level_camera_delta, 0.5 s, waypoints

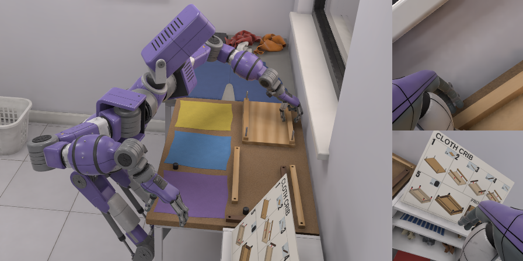R -53 1006 1136, 0 100 0, 94 0 -33, 96, tips 15 -12 123, 21 106 124, 4 106 125, -13 107 122. L 465 1169 1976, 6 100 -1, -99 6 10, 37, tips 15 -21 125, 23 -73 126, 6 -72 126, -10 -40 65. Base. Camera 1209, 2 53 85, 100 -3 0

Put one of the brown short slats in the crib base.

R500500500500500500500 L472455487499500501501t500500500i500500500m500500500r500500500 B500500500
